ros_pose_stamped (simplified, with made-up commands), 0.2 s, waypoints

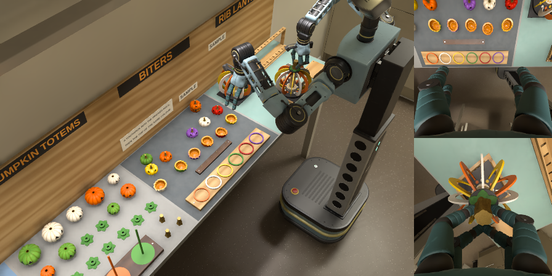R 348 -58 183, 0 -1 -100, 83 -56 1, 20, tips 19 -17 131, 19 19 131, -19 5 126, -19 -5 126. L 338 458 340, 0 0 -100, 0 -100 0, 112, tips 19 66 131, 19 -66 131, -19 -66 131, -19 66 131. Base. Camera -385 1499 1514, 44 -50 -75, -76 -64 -2
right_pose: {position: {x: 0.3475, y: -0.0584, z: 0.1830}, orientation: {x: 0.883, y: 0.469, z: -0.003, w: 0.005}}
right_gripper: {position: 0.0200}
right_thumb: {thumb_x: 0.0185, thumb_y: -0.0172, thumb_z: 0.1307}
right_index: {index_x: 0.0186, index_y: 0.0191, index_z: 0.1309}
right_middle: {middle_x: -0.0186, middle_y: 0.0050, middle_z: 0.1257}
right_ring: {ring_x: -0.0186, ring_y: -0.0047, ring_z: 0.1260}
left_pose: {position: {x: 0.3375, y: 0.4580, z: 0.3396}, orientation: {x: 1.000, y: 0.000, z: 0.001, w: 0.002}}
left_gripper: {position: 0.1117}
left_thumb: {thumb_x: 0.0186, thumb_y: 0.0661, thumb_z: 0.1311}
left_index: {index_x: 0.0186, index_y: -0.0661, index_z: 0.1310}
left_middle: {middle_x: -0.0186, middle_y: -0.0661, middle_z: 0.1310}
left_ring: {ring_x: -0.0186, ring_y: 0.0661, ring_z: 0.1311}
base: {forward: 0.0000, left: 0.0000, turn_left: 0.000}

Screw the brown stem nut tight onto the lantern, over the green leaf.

right_pose: {position: {x: 0.3491, y: -0.0589, z: 0.1826}, orientation: {x: 0.860, y: 0.510, z: -0.003, w: 0.005}}
right_gripper: {position: 0.0050}
right_thumb: {thumb_x: 0.0185, thumb_y: 0.0118, thumb_z: 0.1157}
right_index: {index_x: 0.0166, index_y: -0.0239, index_z: 0.1010}
right_middle: {middle_x: -0.0186, middle_y: -0.0199, middle_z: 0.1075}
right_ring: {ring_x: -0.0186, ring_y: 0.0201, ring_z: 0.1077}
left_pose: {position: {x: 0.3382, y: 0.4586, z: 0.3391}, orientation: {x: 1.000, y: -0.001, z: 0.002, w: 0.002}}
base: {forward: -0.0002, left: 0.0006, turn_left: 0.001}
